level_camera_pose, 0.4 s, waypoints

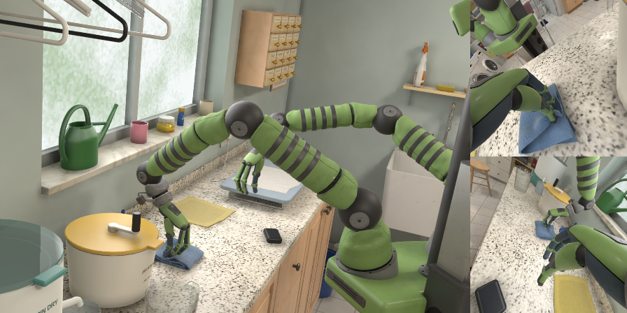R 123 616 1744, -3 100 -2, -72 -3 -69, 36, tips 15 15 147, 23 67 143, 6 67 144. L -112 761 1504, -4 100 1, -95 -4 32, 2, tips 13 -27 146, 23 -42 144, 6 -45 143. Camera 792, 3 28 96, 99 -11 0
R531654686497600498428497431036t500500500i500500500m500500500 L472690626496600501405496532002t500500500i500500500m500500500

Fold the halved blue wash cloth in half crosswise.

L470685627496600501405496532000t502481499i497510495m500505497
